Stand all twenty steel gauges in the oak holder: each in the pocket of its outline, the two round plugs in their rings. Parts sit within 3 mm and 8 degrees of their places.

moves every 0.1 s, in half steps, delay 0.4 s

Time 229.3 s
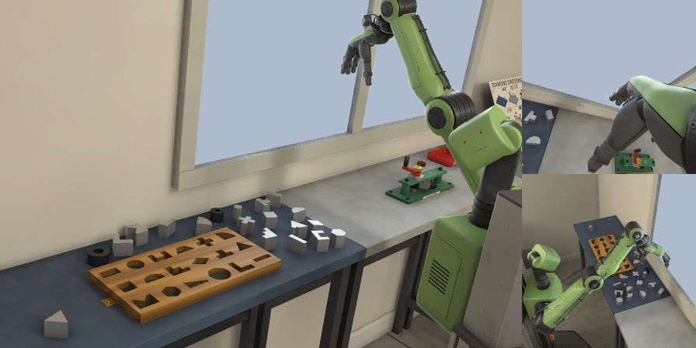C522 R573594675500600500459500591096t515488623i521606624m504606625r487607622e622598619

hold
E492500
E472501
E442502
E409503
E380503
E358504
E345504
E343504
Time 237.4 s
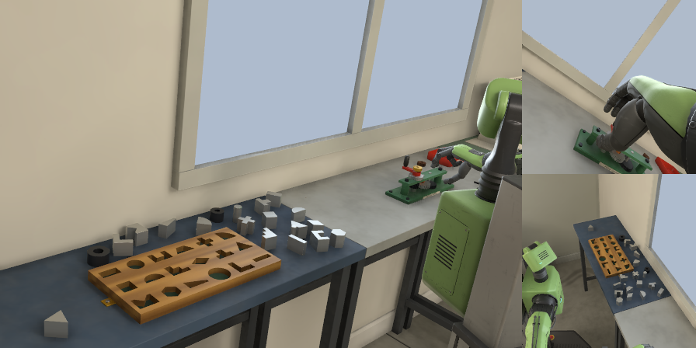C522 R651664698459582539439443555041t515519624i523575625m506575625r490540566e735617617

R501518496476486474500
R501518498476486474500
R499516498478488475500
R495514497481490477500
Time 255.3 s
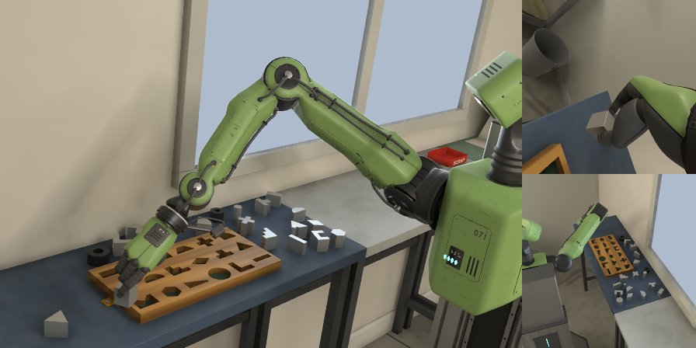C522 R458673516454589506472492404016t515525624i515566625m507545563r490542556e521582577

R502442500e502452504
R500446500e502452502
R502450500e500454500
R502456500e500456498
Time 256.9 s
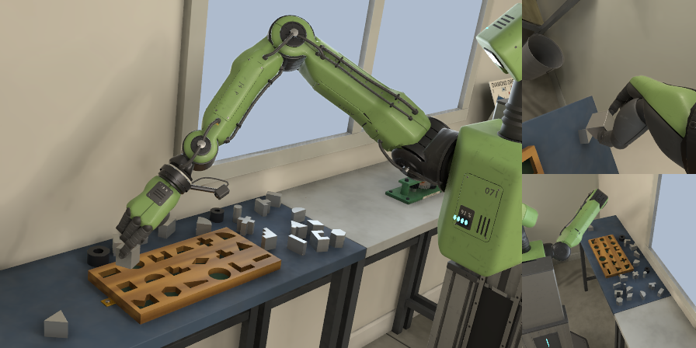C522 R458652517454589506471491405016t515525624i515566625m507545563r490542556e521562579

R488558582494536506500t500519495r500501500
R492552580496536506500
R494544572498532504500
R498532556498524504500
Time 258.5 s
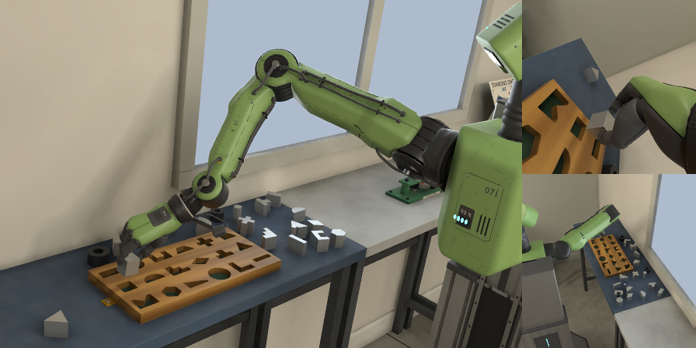C522 R453677548457587522431484430016t515525624i515566625m507545563r490543556e518581590

R500516496504500496500
hold
hold
hold
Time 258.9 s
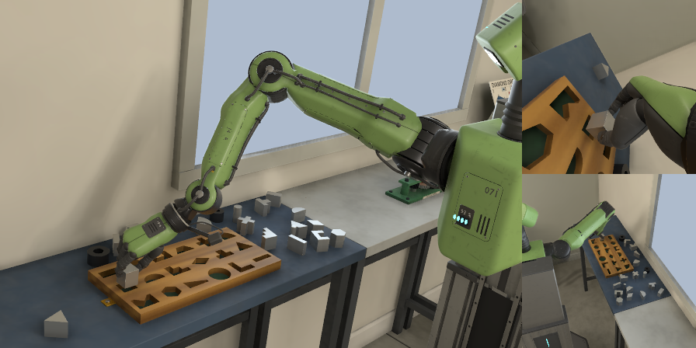C522 R453683547462589525430490429016t515525624i515566625m507545563r490543556e515581583

hold
hold
R500506498502500500500
R500512498504500498500
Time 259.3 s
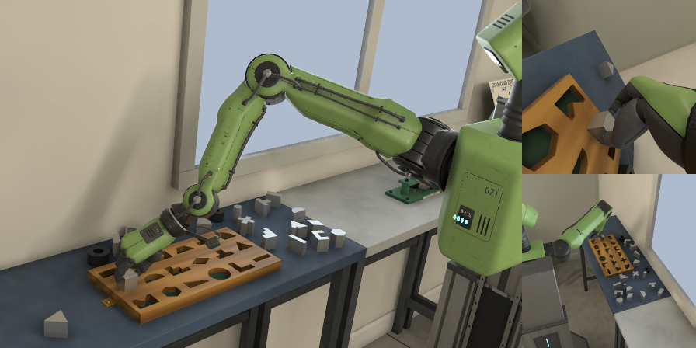C522 R453685547463589526430492429016t515525624i515566625m507545563r490543556e515581581

R500512498504500498500
R500508498
R500504500
hold
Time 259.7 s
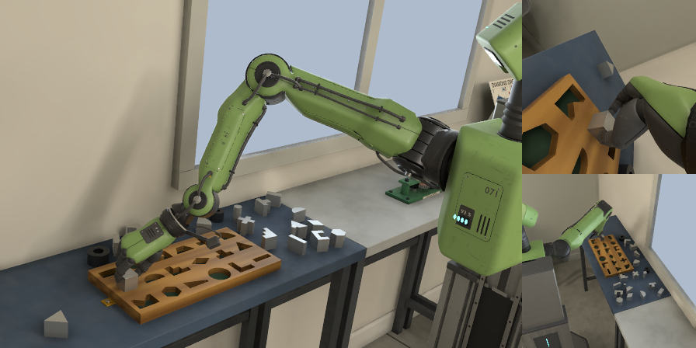C522 R453686547463589527430493429016t515525624i515566625m507545563r490543556e514582579

hold
hold
R500500500t501510498i501491498
Rt500501500i500500501
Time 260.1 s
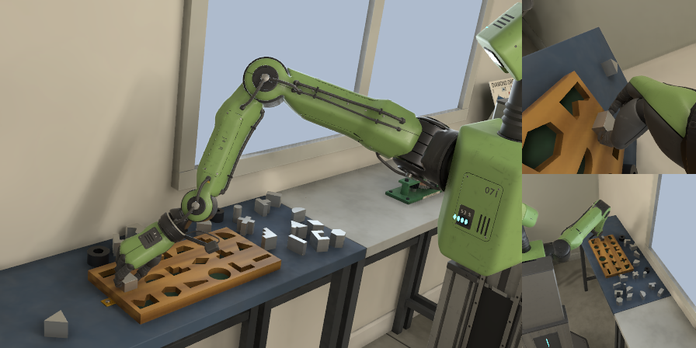C522 R452688547464589528430494429016t515525624i515566625m507545563r490543556e513582577

Rt500499500i500502500
Rt500498500i500503500
Rt500497499i500503499
Rt500494500i500506500m500499503r500499502
Rt500495500i500506500m500499507r500498506
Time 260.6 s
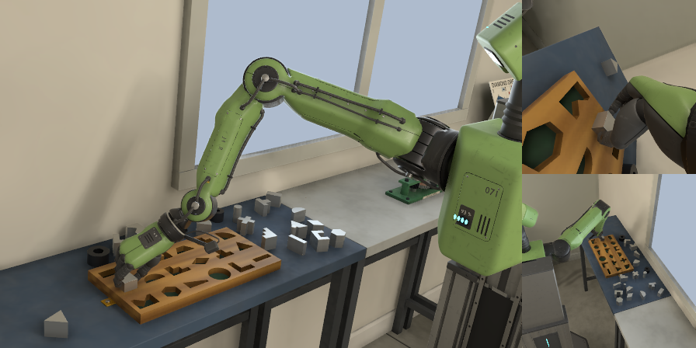C522 R452688547464589528430494429017t515524625i515567626m507545563r490543556e513582577

Rt500498500m500498507r500497507
Rm499499507r500498506
Rr500499504
Rm500501503r500500503
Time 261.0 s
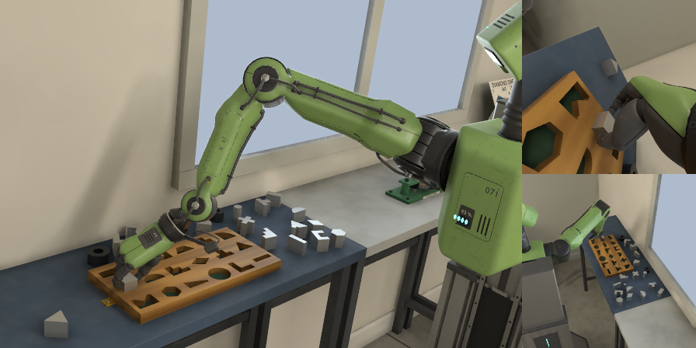C522 R452687547464589528430494429024t515519624i515572625m507544565r490543557e513582577

hold
Rm500500501
hold
R500496500
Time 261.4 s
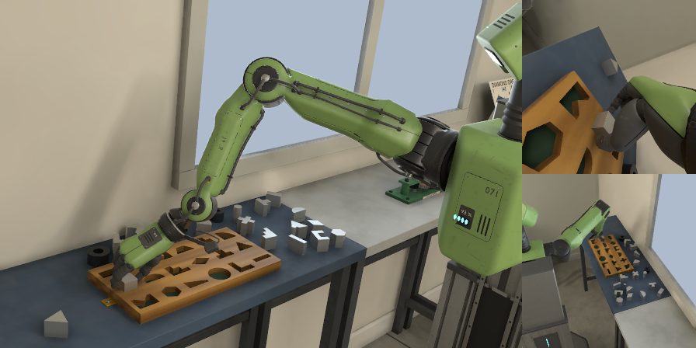C522 R452688547464589528430494429026t515518624i515576625m506543573r490540565e513582577

R500486500498498502500
R502474500496498504500
R502466500494498506500
R502466500494498508500
R502472500494498506500
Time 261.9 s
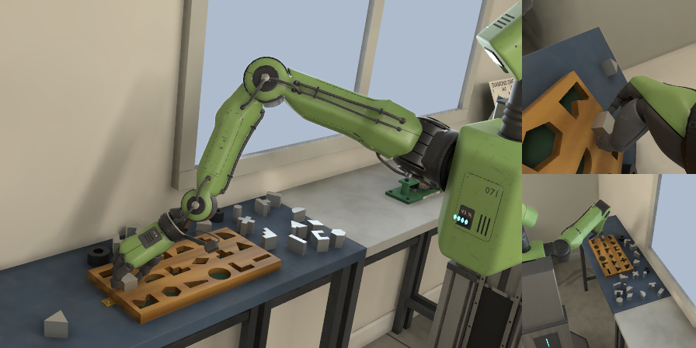C522 R452686547463589528430494429026t515518624i515576625m506543574r490540566e514582579

R500482500496500504500
R500492500
hold
hold
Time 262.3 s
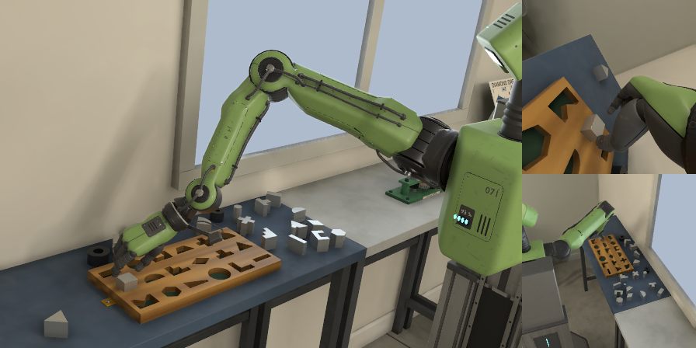C522 R453680547459588523432488428026t515518624i515576625m506543574r490540566e517580587

hold
Rt500497501i500505501m500500505
Rt500488502i502513502m499504522
Rt500478500i506524500m498525542
Rt500475498i506521499m498548544
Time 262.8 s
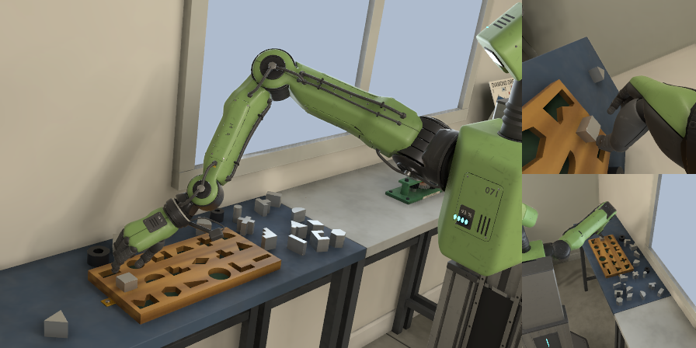C522 R453679547458588523432486428026t515518624i515576625m506543574r490540566e517580588

Rt500481497i506517497m501557528
Ri504508498m502537509
Rm502520501
hold
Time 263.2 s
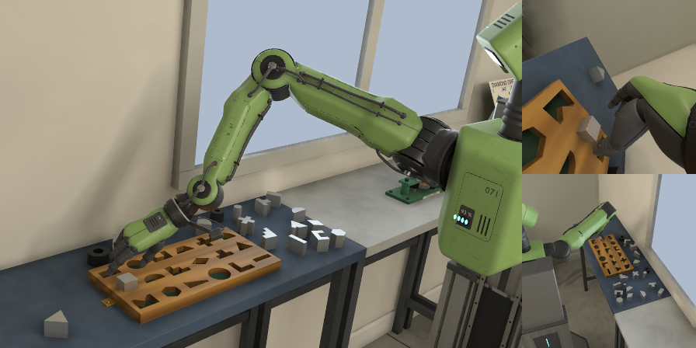C522 R452679547458588523432486428068t515498625i520598626m504565616r490540566e517580588

hold
R500498502t500502501i500499501m500500499
R502494510500500504500t500514501i500491501m500491499
R504488520498500506500t500517502i500487501m500489500
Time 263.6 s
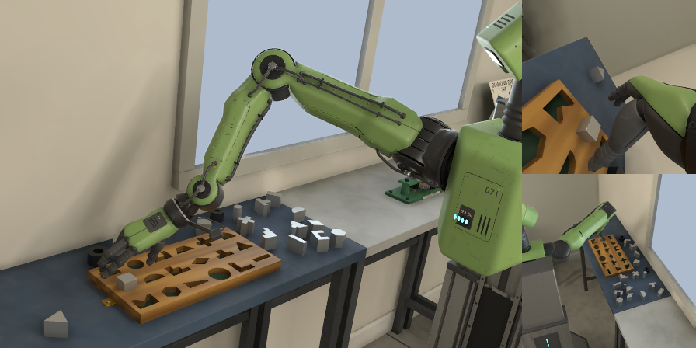C522 R452679547458588523432486428096t515488623i524606624m506605626r490540566e517580588

R508482530494500510500i500487500m500487500
R508480536492498512500t500511500i500489500m500488500
R506484534492498516500t500510500i500488500m500488500
R502492528494500518500t500510499i500488500m500488500
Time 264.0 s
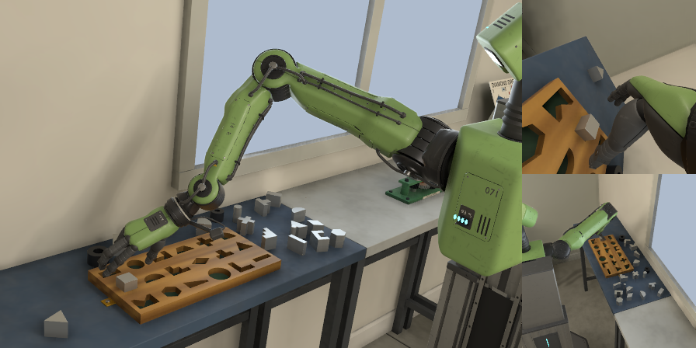C522 R453678549457587522432485428083t515500625i524597626m506598625r490540566e519582593

R498498518494502518500t500509500i500489500m500488500
R492502508494504520500t501503500i500499500m500498500
R486506498496506520500i500497500m500498500
R480512486496508518500m500499500
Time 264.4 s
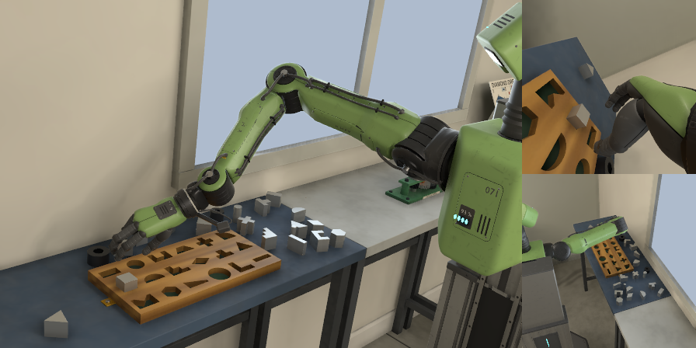C522 R453674556447583517435474429055t515512625i524582625m506583625r490540566e530598614

R474514472498508514500t500507499i500494499m500494499r500500499
R468512460500510512500t500503500i500499500m500497500r500500501
R458510448502512508500t500505500i500497500m500498500r500501500
R450508436502514502500t500499500i500501500r500500501
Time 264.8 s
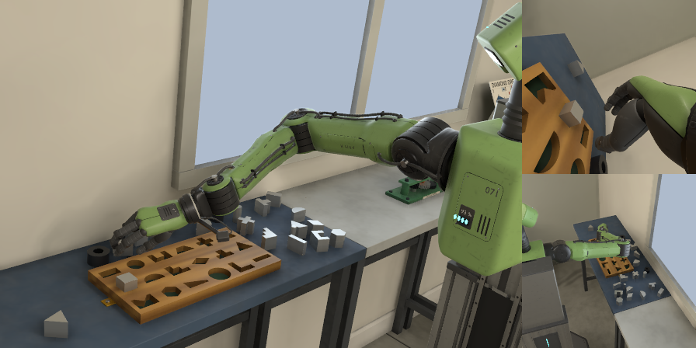C522 R450675556438576517436462433047t515515625i524576625m506578625r490540566e541628620

R442504424504514494500i500501500
R438500416504512488500
R438500410504510478500m500501500
R440500410504508472500
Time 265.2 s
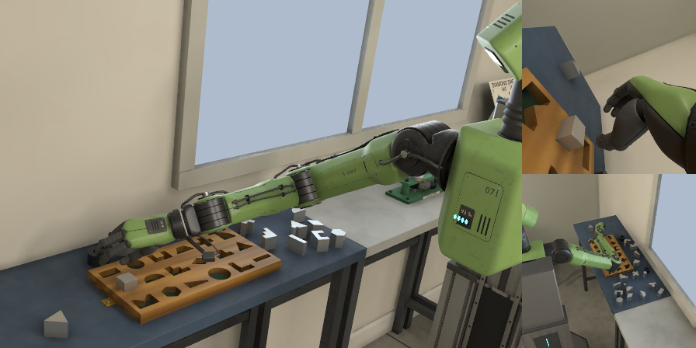C522 R442678546436573523432459439039t515520624i524573625m506575625r490541566e543655601

R450500416504506466500
R462500426504504464500
R474500434502502466500
R484498440500500468500
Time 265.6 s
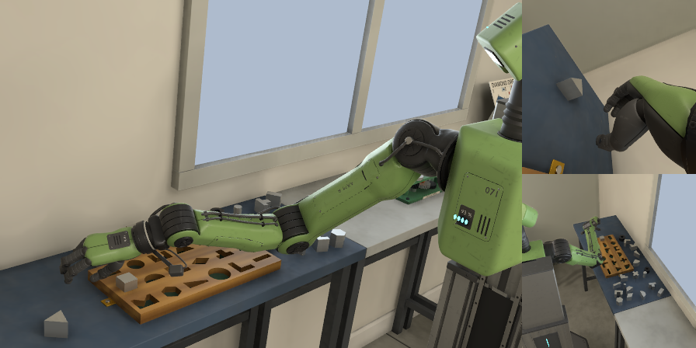C522 R430679527450581530422472444041t515519624i524575625m506575625r490540566e533660566

R494496450498500470500
R500494460498500474500
R504496472498500480500
R504496480498500486500
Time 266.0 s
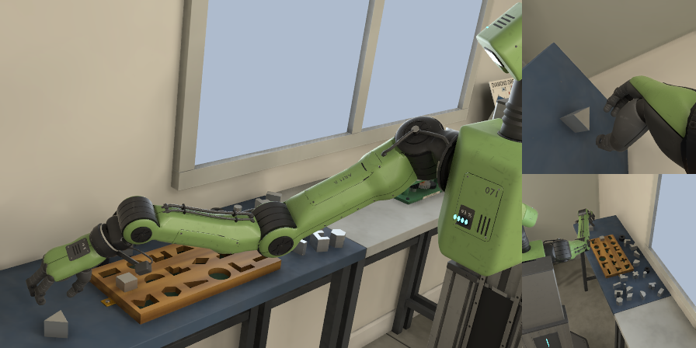C522 R425680513473591532417494444041t515519624i524575625m506575625r490540566e522645543

R504498490
hold
hold
hold
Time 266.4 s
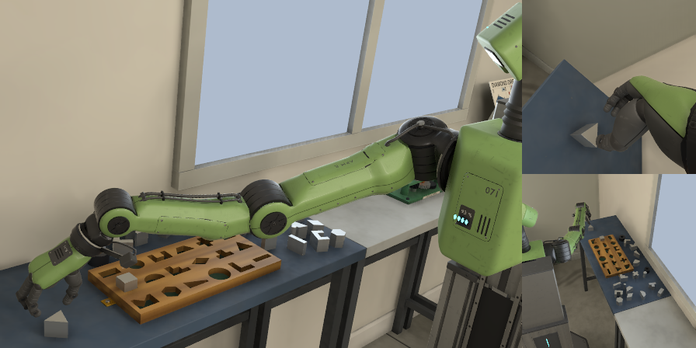C522 R426679506487594531417507444041t515519624i524575625m506575625r490540566e518631534

B500500497
B500500490
B500500484
B500500487
hold
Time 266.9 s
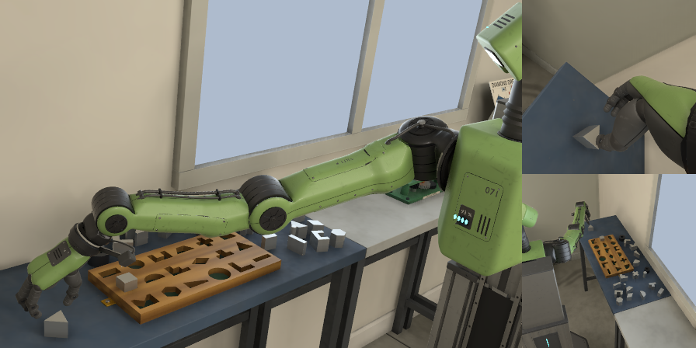C522 R426679505488594531417507445041t515519624i524575625m506575625r490540566e518630534

hold
hold
R500500500
hold
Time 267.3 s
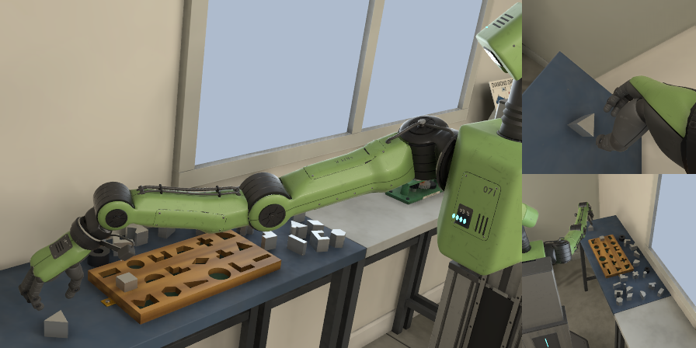C522 R425679513489594531415507447041t515519624i524575625m506575625r490540566e518630538

hold
hold
R504508494
R508518490498500500500
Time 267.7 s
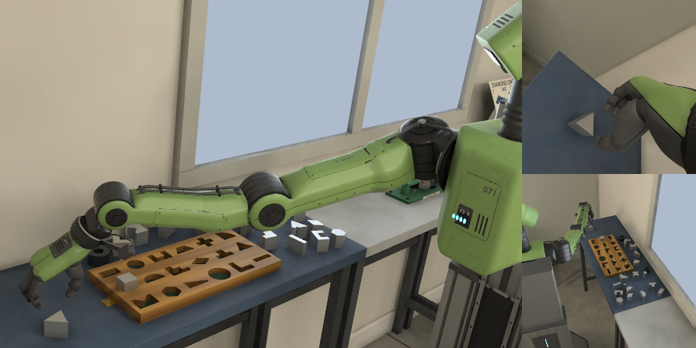C522 R425679512489594531415507447041t515519624i524575625m506575625r490540566e518630538

R510530486
R508534486498500500500
R506534492498500500500
R502530498498500500500
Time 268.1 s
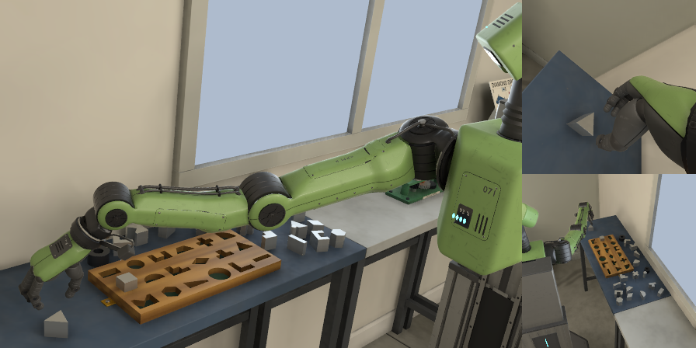C522 R425680512489594531415507447041t515519624i524575625m506575625r490540566e518631537

R500524500
R498516500
hold
hold
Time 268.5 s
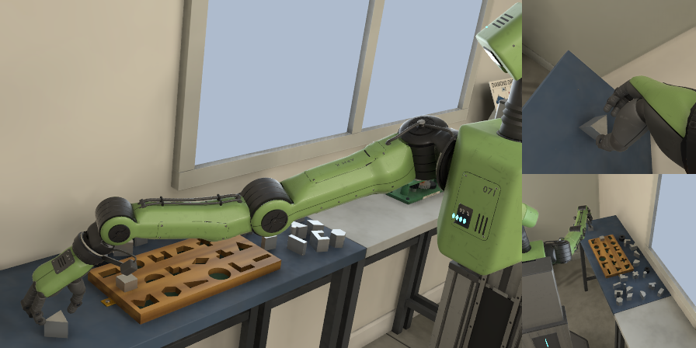C522 R427686510489595530415506447041t515519624i524575625m506575625r490540566e519633537

hold
hold
hold
hold
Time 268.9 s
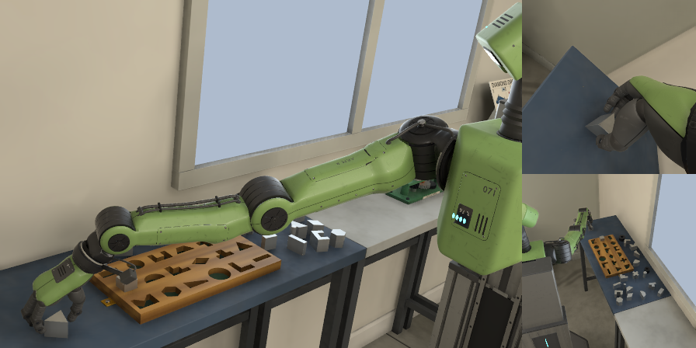C522 R427690510489595529415506447041t515519624i524575625m506575625r490540566e519632536

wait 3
Rt500505500i500495500m500495500
hold
Ri500495500
Rt500504500i500495500m500495500
Rt500504500i500495500
Ri500495500m500495500
R500500500t500499500i500495500m501500500
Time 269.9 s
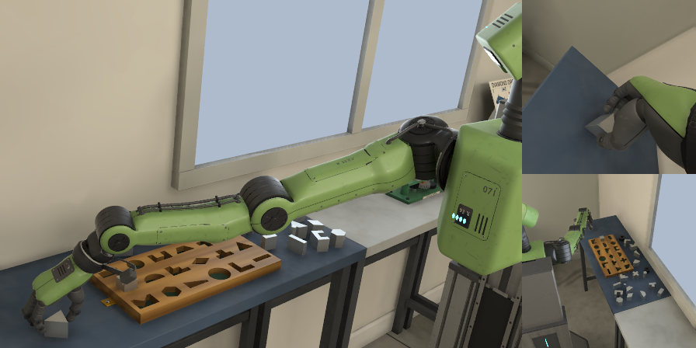C522 R426690510489595529415506447033t515523624i524571625m506571625r490540566e519632536

Ri500495500
Ri500494500m500501500
Ri499493500
Ri499493500
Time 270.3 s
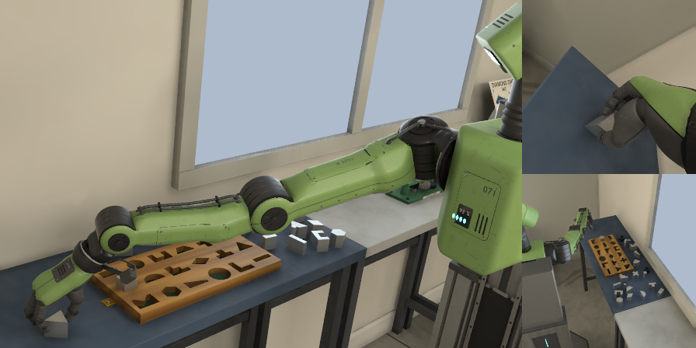C522 R426690510489595529415506447027t515524625i524566626m506567625r490540566e519632536

Rt500501500i499492499
Rt500506499i499496498m500498499
Rt501515497i499494497m500494498r500500498
Rt502522495i498492497m500491497r500500497
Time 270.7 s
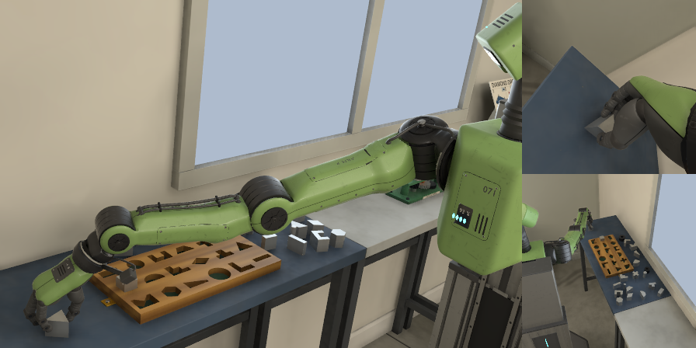C522 R426690510489595529415506447028t515522625i524561626m506568625r490540566e519631536

Rt502520495
Rt502514497i498492497m500494498r500500497
Rr500500497
hold
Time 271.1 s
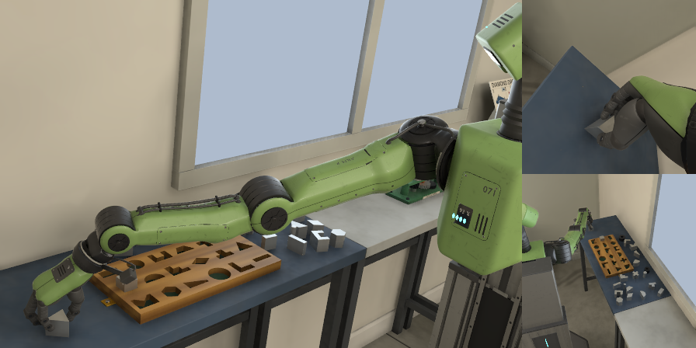C522 R426690510489595529415506447024t514523624i524559625m506567625r490540565e519632536

Rr500500497
hold
Rr500501497
hold
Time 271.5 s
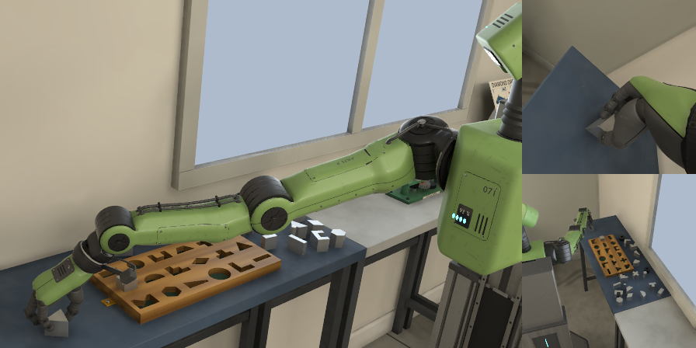C522 R426690510489595529415506447023t514525624i524559626m506567625r490540561e519631536

R500496500
R500488500r500501498e500488500
R500474500e500472500
R502456500t502515496i498491497r500501499e500462500
R502446500t503517496i498490497m500492498r500501499e500458502
R502442500t503519495i498489496m500491497e500460502
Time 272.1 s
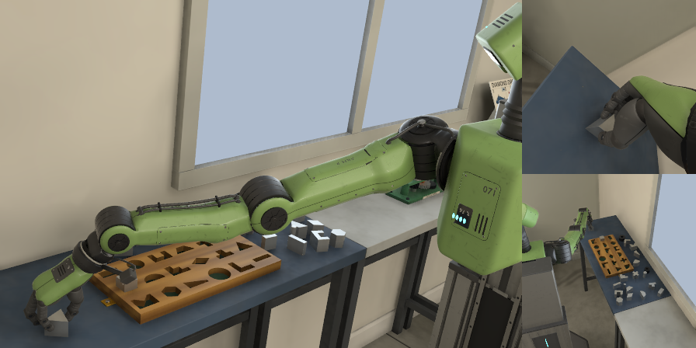C522 R426690510489595529415506447023t514525624i524559626m506567625r490541558e519631536

R500444500t503519495i498488496e500458502
R500452500e500458500
R502456500e500458500
R502456500e500458500
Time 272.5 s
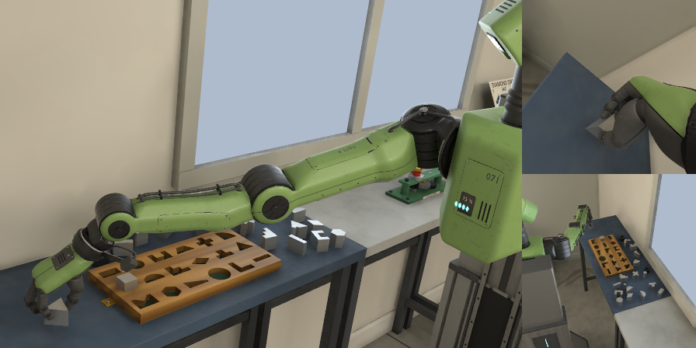C522 R426682510489595529415506447023t514525624i524559626m506567625r490542556e519624536

R502456500e500456500
R502456500e500454500
R502452500e500454500
R500452500e500454500
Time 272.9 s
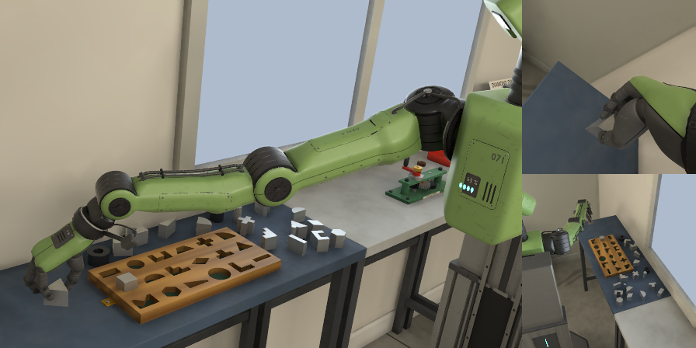C522 R426670510489595529415506447022t514525624i525558626m506566625r490543555e519613536

R500454500e500456500
R502458500e500458500
R502466500e500452498
R502480500e496468498
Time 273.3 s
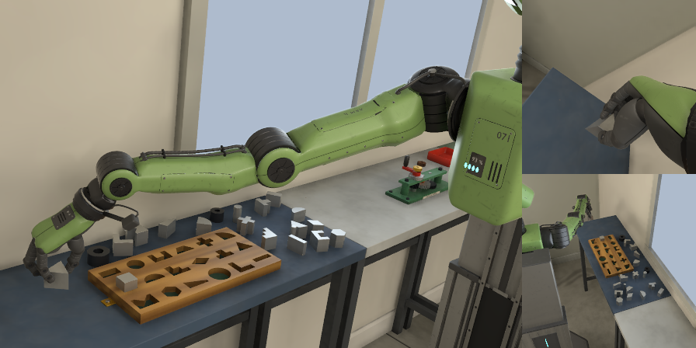C522 R426661510489595529415506447022t514525624i525558626m506566625r490543555e519603536

hold
hold
hold
hold
